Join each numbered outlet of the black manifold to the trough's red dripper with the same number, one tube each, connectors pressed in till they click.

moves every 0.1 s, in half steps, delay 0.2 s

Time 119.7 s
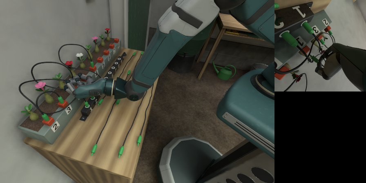C546 R440585348422486561438499422000t517538607i519551608m507545563e540509338

R497498503497500486500
R497498503494500483500
R497500503494500483500
R496500501494500485500
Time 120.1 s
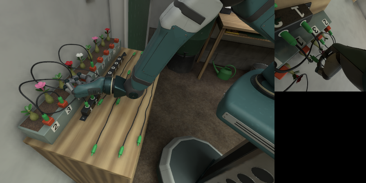C546 R439585349422493562438502422000t517538607i519551608m507545563e542506338

R496500501494500485500
R497500503494500483500
R497502503496500483500
R494504501496500483500
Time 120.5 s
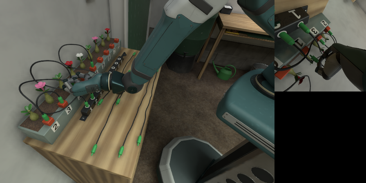C546 R438585349422505562438506422000t517538607i519551608m507545563e544502338

R494504501494500485500
R496504501496500491500
R498504500
R500508500
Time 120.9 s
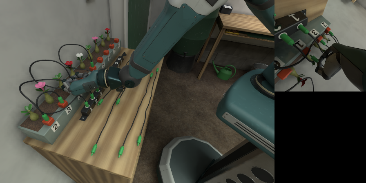C546 R437587349423515562439510422000t517538607i519551608m507545563e546500338

R500508500500500500500
R500508500
R500510500
R502512500
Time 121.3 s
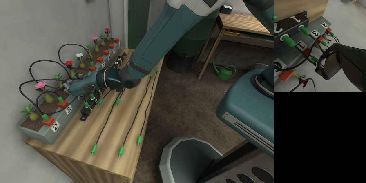C546 R437588349423515562439510422000t517538607i519551608m507545563e545501338

R502514500t501509495
Rt501510494i502491494
Rt501512493i502490493
Rt502513492i503489492
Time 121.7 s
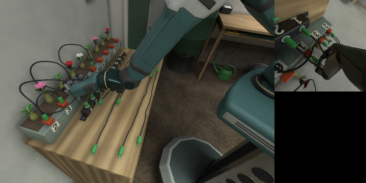C546 R437589349423514562439510422000t517538607i519551608m507545563e544502338

Rt502514491i503487491
Rt502516490i503486490
R500516502
R500522502
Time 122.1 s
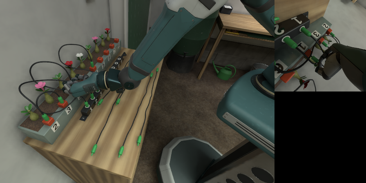C546 R437589349423515562439510422000t517538607i519551608m507545563e544502338

R500528500
R502530500
R502530500
hold
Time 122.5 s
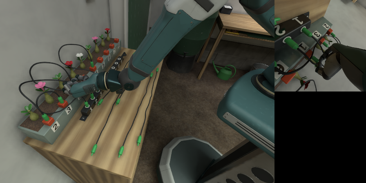C546 R437590349423514562439510422000t517538607i519551608m507545563e544503338

hold
hold
hold
hold
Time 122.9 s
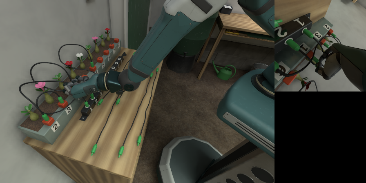C546 R437591349423514562439510422000t517538607i519551608m507545563e543504338

R500512502t503515491
R500504502500500500500t502511493i502492493m500500502
R500502502t501501498i500503498m500499504
Rt501495500i499510500m499499509
Rt501494500i499511500m499499506
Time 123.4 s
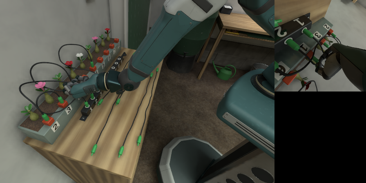C546 R437591350423515562438510422000t517538606i519552607m507545564e544503338

R501500498t501493501i499510501
R514490490500498500500t500495500i499504500m500500502
R530478480500496500500t500499500m500500502
R554470468495496497500i500499500m500500502
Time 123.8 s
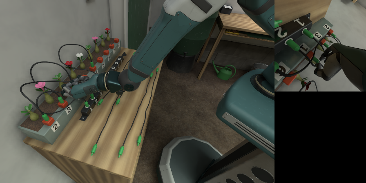C546 R438591349423515562439510421007t518531607i518563608m506544570e544502338

R573470464490496494500m500500502
R592478465483498490500t500501500m500500502
R604488472476502485500m500500502
R609496490471506480500
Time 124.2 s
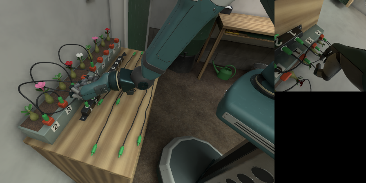C546 R453585341422522559441507419006t518532606i518562608m506543573e553491335

R608500511468512479500
R596504540466520478500
R583508568466528478500
R573512587466534479500
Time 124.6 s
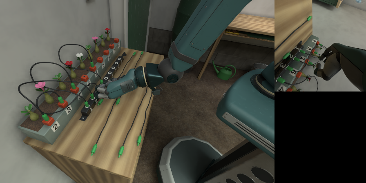C546 R475586343431545557435498424006t518532606i518562608m506543574e566479336

R568512593466538479500
R566514595467542481500
R565518597467544483500
R565524597468546485500
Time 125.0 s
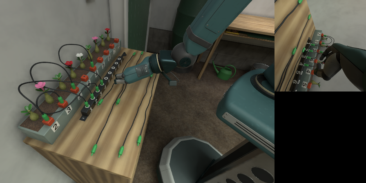C546 R490589360455567558417493444006t518532606i518562608m506543574e575474342

R563526598468548485500
R564530595468548487500
R564534595469550489500
R564538595469552491500
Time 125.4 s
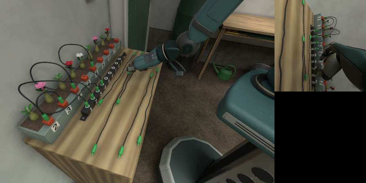C546 R504595379480584551403492476006t518532606i518562608m506543574e579473349

R563540596469552491500
R563542596471552493500
R560546586474548494500
R542554554483532496500
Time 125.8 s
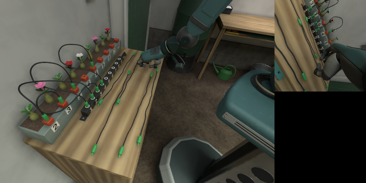C546 R517604396501594534401497513006t518532606i518562608m506543574e579475358

R521558518491514498500
R507540502
R502514501500502500500
hold
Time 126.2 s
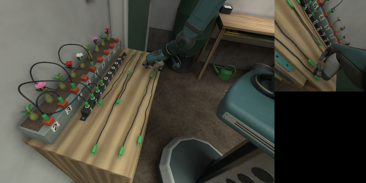C546 R523614402507597525404500528006t518532606i518562608m506543574e574480366

hold
R495510487500496500500
R491518473500494500500
R491524471500492500500
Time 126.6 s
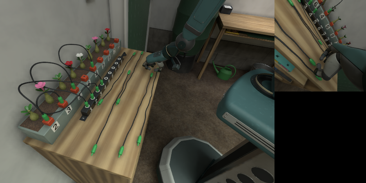C546 R523615401507597525404500527006t518532606i518562608m506543574e574481366

R492526477500494500500
R495528487
R497524495
R500514498
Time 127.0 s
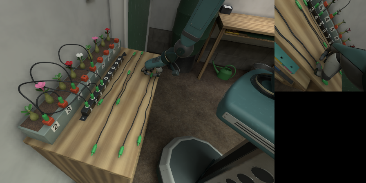C546 R521620397506597525403500524006t518532606i518562608m506543574e569484366

hold
hold
Rt500504500i501495500
hold
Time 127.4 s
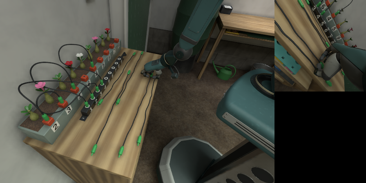C546 R521622397506597525403500523006t518532606i518562608m506543574e567486367

Ri500495500
Rt500502500i500495500
Rt500502500i500495500
Ri501495500
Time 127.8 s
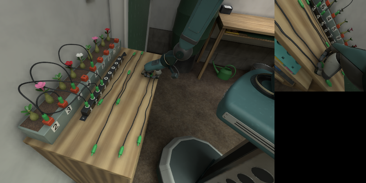C546 R521622397506597525403500523000t518536607i519557608m506543574e567486367

R500502500t500500499i500498499
Rt501507495i502492495m500500497
Rt501513492i502488492
Rt502514492i503487492m500500497
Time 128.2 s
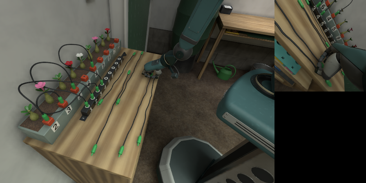C546 R521622397506597525403500523000t518537606i519554607m506543574e567486367

R500500500t501509496i501492496m500500497
Rt500504498i500495498m500500497
Rt501505498m500500497
Rm500500497
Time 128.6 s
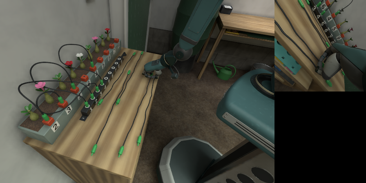C546 R521622397506597525403500523000t518538605i519552607m506544569e567486367

Rm500500497
R500496500
R500476500m500500497
R498452499499502502500
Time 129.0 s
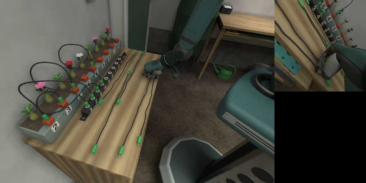C546 R521622397506597525403500523000t518538606i519552607m506544566e568485367

R483438490493512514500
R466438479488522526500i501494497m500501498
R450446473480528538500
R443456469476532545500
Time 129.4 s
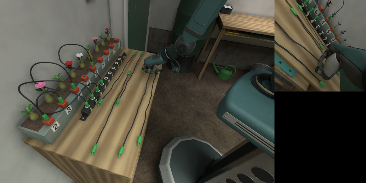C546 R517611394499598520405492531000t518538606i519552607m506544564e574479361

R440464465471532548500t501508496i502493496
R442470465468528547500t501509495i502492495
R442474465466526547500t501511495i501490494
R442480465464524548500t501512494i500489493
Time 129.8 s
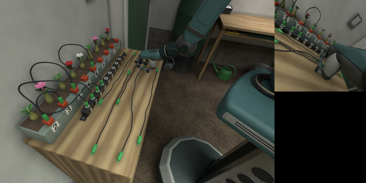C546 R504602387470595504421472555000t519538606i522552608m506545562e573478358

R442486467462522548500t501513493i502488492
R442490467460518547500t501514492i502487491
R441492467458516547500t502514492
R436494472458514545500
